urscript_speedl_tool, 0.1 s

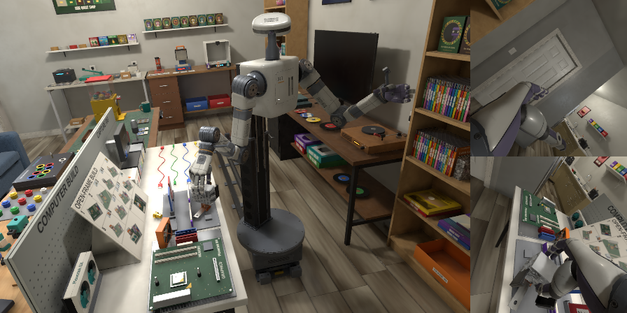R -176 633 1038, -8 100 -1, -33 -3 -94, 61, tips 15 9 124, 24 85 125, 7 84 126, -10 40 66, -21 39 59. L 588 310 1145, -73 -17 -66, -68 19 70, 96, tips 15 12 123, 21 -106 124, 4 -106 125, -13 -107 122, -28 -104 102. Base. Camera 740, -3 43 90, 100 8 0

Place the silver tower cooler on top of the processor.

speedl(in_tool([-0.018, -0.004, 0.002, -0.05, 0.90, 0.02]), a=5) # right
rq_move(95) # right
set_thumb([0.000, 0.000, 0.000]) # right
set_index([0.000, 0.000, 0.000]) # right
set_middle([0.000, 0.000, 0.000]) # right
set_ring([0.000, 0.000, 0.000]) # right
set_little([0.000, 0.000, 0.000]) # right
speedl(in_tool([0.000, 0.000, 0.000, 0.00, 0.00, 0.00]), a=5) # left
rq_move(0) # left
set_thumb([0.000, 0.000, 0.000]) # left
set_index([0.000, 0.000, 0.000]) # left
set_middle([0.000, 0.000, 0.000]) # left
set_ring([0.000, 0.000, 0.000]) # left
set_little([0.000, 0.000, 0.000]) # left
set_base([0.000, 0.000, 0.00])
